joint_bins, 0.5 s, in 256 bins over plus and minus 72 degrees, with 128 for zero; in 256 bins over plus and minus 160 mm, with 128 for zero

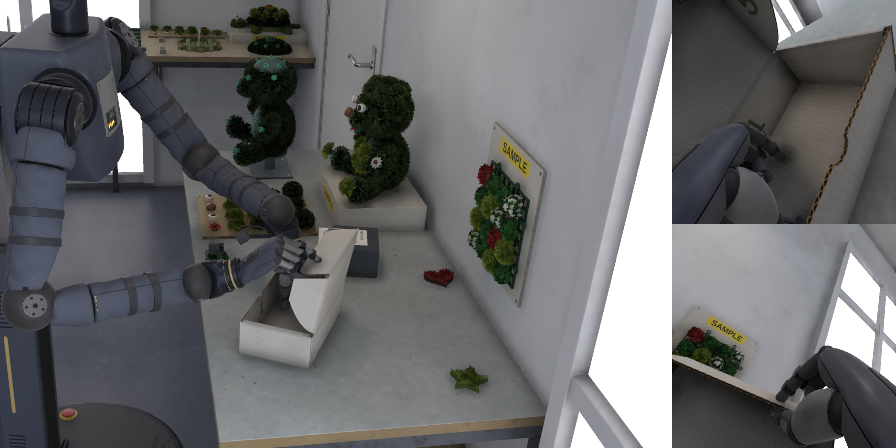R joints -5 31 -26 108 -102 -35 130, 544 -206 198, 94 12 -31, 32 -9 94, 0, tips 15 42 123, 16 60 126, 7 45 63, -10 43 56, -22 42 51. L joints 35 4 -57 76 30 -56 3, 519 -99 17, 0 -1 -100, -64 77 -1, 43, tips 16 -7 124, 15 -86 126, 6 -44 74, -10 -40 66, -21 -40 59. Torso joints 771. Base. Camera 544 -1702 1038, 2 89 -45, 100 1 7

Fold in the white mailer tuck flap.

130 129 124 121 121 123 137 0 127 121 130 127 138 130 128 128 128 128 128 128 128 128 128 128 128 128 128 128 128 128 142 127 130 129 128 125 128 128 128 128 128 128 128 128 128 128 128 128 128 128
